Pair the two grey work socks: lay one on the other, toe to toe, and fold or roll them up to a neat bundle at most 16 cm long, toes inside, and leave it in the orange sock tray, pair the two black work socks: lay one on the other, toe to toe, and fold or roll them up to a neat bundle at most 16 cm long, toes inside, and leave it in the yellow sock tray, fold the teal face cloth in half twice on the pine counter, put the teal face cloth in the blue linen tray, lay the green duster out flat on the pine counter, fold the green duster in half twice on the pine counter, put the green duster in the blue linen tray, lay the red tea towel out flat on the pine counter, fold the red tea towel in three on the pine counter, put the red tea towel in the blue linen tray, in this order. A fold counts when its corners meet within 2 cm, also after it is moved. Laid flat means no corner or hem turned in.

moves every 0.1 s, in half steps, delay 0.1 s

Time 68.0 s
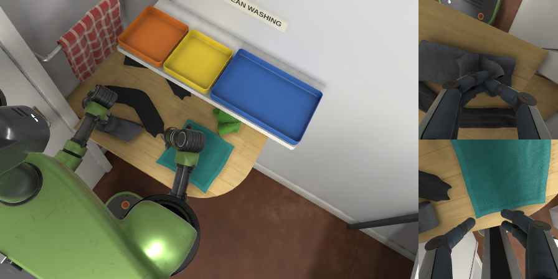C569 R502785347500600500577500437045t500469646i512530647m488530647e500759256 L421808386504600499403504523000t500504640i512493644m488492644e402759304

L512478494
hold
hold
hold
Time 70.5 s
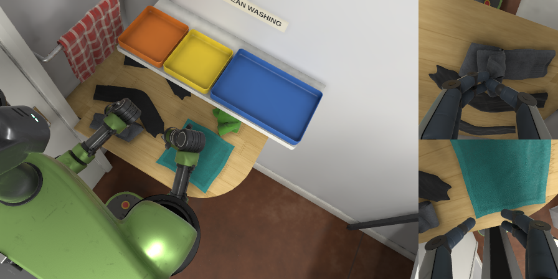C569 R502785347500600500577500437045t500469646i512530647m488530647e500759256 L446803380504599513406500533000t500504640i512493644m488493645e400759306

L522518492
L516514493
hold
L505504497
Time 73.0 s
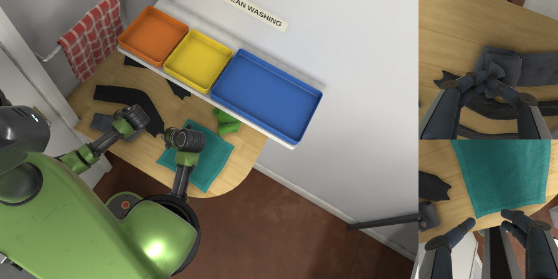C569 R502785347500600500577500437045t500469646i512530647m488530647e500759256 L453808377504599513406500533009t500513644i512487646m488487646e402759308

L516498493t500507501i500494501m500494500
L515498494t500504500i500495500m500495500
L513500493t500503500i500496500m500496500
L513500493
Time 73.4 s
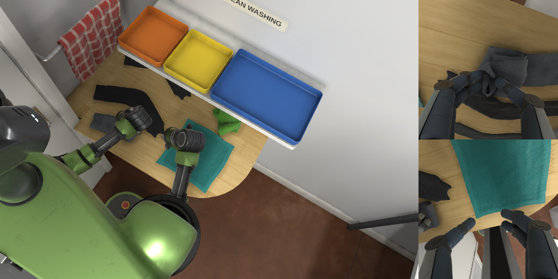C569 R502785347500600500577500437045t500469646i512530647m488530647e500759256 L455808377504599513406500533025t500522645i512480646m488480646e403759309

L513500493t500504500i500496500m500496500
L515498491
L513498493t500504500i500496500m500496500
L515498494
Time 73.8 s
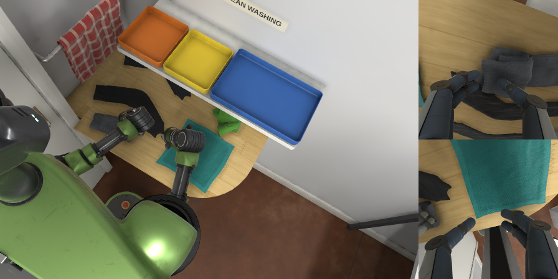C569 R502785347500600500577500437045t500469646i512530647m488530647e500759256 L457808376504599513406500533032t500525645i512476646m488476646e403759310

L515500494
hold
hold
hold
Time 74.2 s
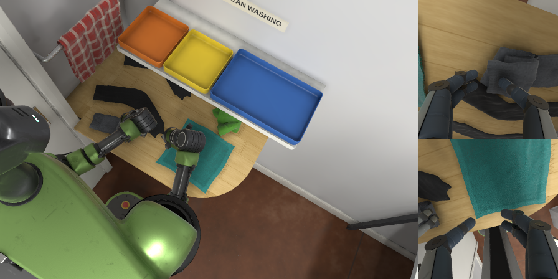C569 R502785347500600500577500437045t500469646i512530647m488530647e500759256 L459808375504599513406500533036t500527646i512474647m488474646e405759311

hold
L500490497
L501478496503502500500
L504466495506504499500
L501460496507506498500
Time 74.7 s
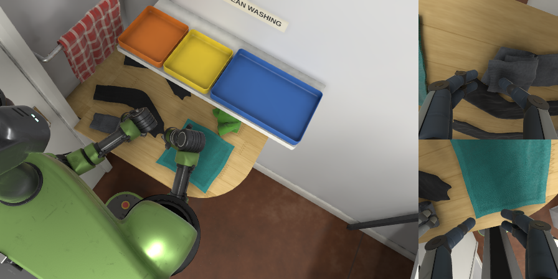C569 R502785347500600500577500437045t500469646i512530647m488530647e500759256 L460806375505599514406500534036t500527646i512474647m488474646e404759310

L494466501
L483472505
L470480509500500500500
L453484513499498502500
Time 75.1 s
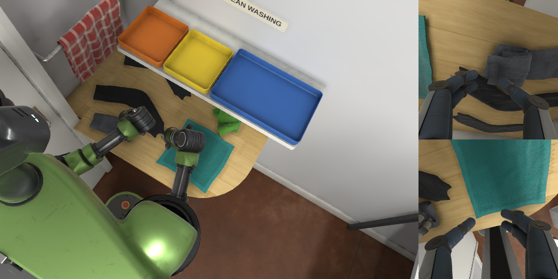C569 R502785347499600500577500437045t500469646i512530647m488530647e500759256 L459802375506599516407500536036t500527646i512474647m488474646e403759310

L436486518
L425488522497498500500
L419490524497498500500
L416494524496496502500
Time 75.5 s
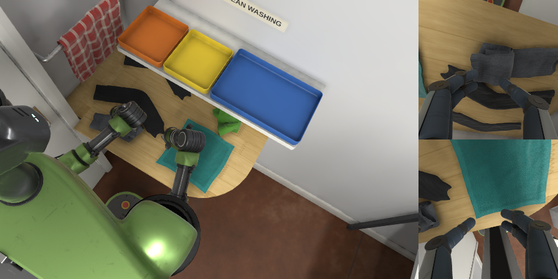C569 R502785347499600500577500437045t500469646i512530647m488530647e500759256 L448800379505599514406500535036t500527646i512474647m488474646e400759306

L419496524
L423498522496494502500
L428502519495494503500
L431506519492492504500
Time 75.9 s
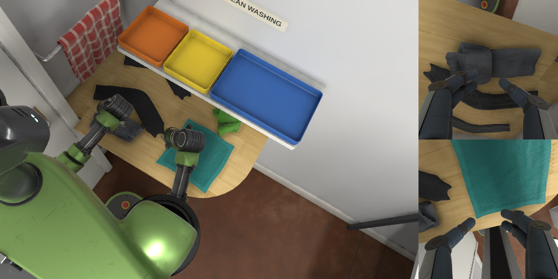C569 R502785347500600500577500437045t500469646i512530647m488530647e500759256 L435799383505599512405501532036t500527646i512474647m488474646e398759303

L432512517492492504500
L435516517490490502500
L439518515490492502500
L446518513492492504500
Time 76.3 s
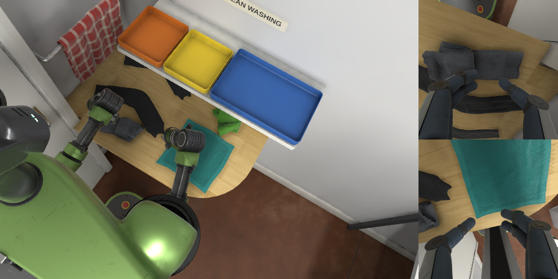C569 R502785347500600500577500437045t500469646i512530647m488530647e500759256 L425802385503600507404501528036t500527646i512474647m488474646e400759302

L457516509493494502500
L469512506495496503500
L480508502
L489504501499498502500
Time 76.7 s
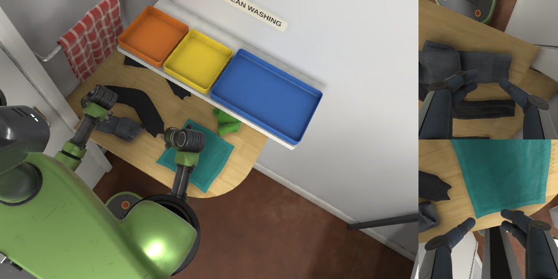C569 R502785347500600500577500437045t500469646i512530647m488530647e500759256 L420804387502600503403501525036t500527646i512474647m488474646e401759302

hold
hold
hold
L496504499
L493510499
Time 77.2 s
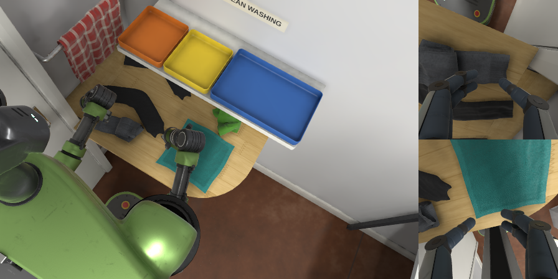C569 R502785347500600500577500437045t500469646i512530647m488530647e500759256 L419804387501600503403500525036t500527646i512474647m488474646e401759302

L487520503499498502500
L485530503497498500500
L482540503496498502500
L483548502496498502500
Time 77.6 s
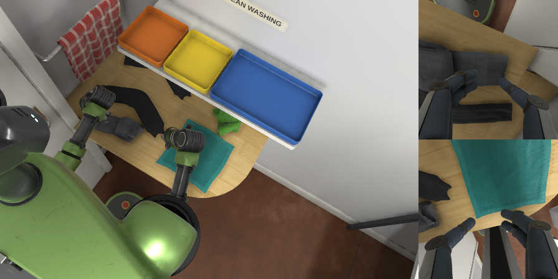C569 R502785347500600500577500437045t500469646i512530647m488530647e500759256 L417808387501600502403500524036t500527646i512474647m488474646e401759302

L489548501
L493546499
L496538499
L498528499
